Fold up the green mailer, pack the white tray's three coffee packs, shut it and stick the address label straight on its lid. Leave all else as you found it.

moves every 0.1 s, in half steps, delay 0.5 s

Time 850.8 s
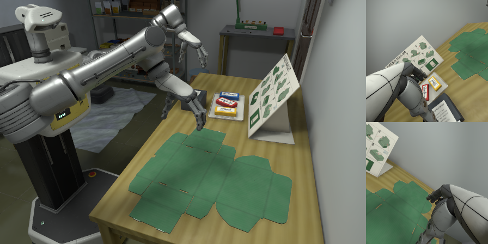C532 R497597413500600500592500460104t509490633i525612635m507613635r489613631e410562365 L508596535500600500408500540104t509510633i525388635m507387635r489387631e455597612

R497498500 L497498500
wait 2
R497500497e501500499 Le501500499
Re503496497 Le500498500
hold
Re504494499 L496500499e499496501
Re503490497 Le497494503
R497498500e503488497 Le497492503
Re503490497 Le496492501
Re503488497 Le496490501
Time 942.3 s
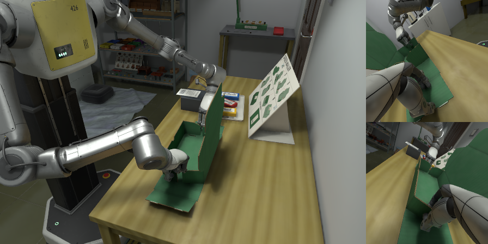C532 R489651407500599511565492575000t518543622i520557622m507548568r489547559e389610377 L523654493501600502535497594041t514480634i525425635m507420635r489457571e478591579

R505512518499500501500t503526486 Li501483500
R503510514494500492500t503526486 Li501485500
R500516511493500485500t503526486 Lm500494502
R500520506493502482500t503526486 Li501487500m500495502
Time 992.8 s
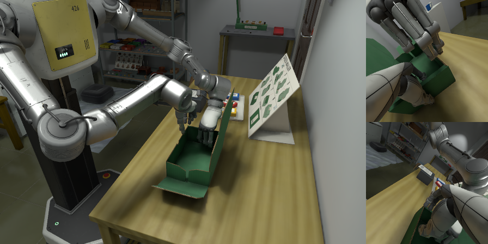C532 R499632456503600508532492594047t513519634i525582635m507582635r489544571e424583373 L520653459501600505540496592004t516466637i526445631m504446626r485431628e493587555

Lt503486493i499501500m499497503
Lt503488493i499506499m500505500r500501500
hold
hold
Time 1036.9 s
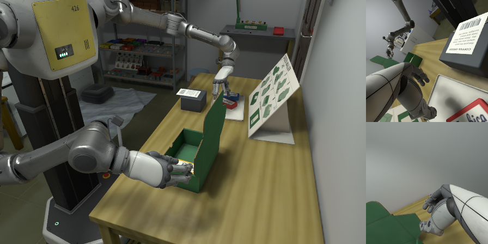C532 R495609375562550560570500428030t515527634i525574636m507573635r489544571e363615377 L551637533523595477568501573065t512490634i526408635m507409635r489456571e484563595

hold
hold
hold
L497496497
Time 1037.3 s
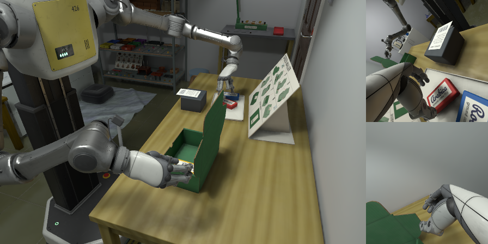C532 R495609375562550560570500428030t515527634i525574636m507573635r489544571e363615377 L557641547522595477570501571065t512490634i526408635m507409635r489456571e486564591

L496496496
hold
hold
hold
L499526499
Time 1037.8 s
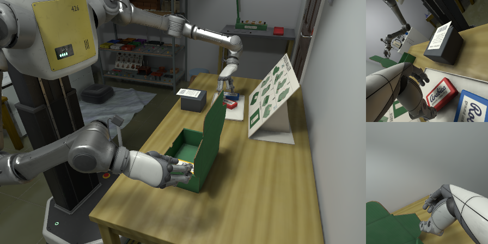C532 R495609375562550560570500428030t515527634i525574636m507573635r489544571e363615377 L557641547522595478570500571065t512490634i526408635m507409635r489456571e486564591

L499554499
L499556499
L499540499501500499500
L496520499
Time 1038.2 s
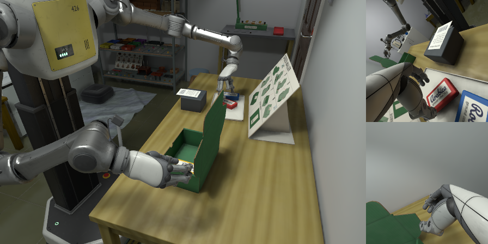C532 R495609375562550560570500428030t515527634i525574636m507573635r489544571e363615377 L557641547522595478570500571065t512490634i526408635m507409635r489456571e486564592

hold
hold
hold
Lt500499500i500503500m500502500
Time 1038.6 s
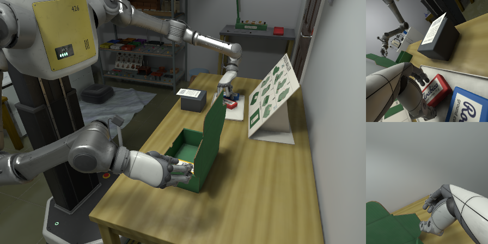C532 R495609375562550560570500428030t515527634i525574636m507573635r489544571e363615377 L557652546522595478570501571065t512490634i526408635m507409635r489456571e487571586

Lt501496500i500506500m500505500
hold
Lt501496500i500505500m500505500
Lt501496500i500505500m500505500
Lt501496500i500505500m500505500
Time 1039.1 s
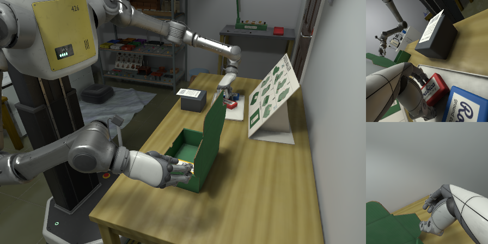C532 R495609375562550560570500428030t515527634i525574636m507573635r489544571e363615377 L557653546522595478570500571064t512490634i526409635m507409635r489456571e487571586

Lt500499500i500500501m501500500
Lt500494499i500501500m500501499r500500499
Lt501489499i499504500m500504499r500500497
Lt501487499i499506499m500506499
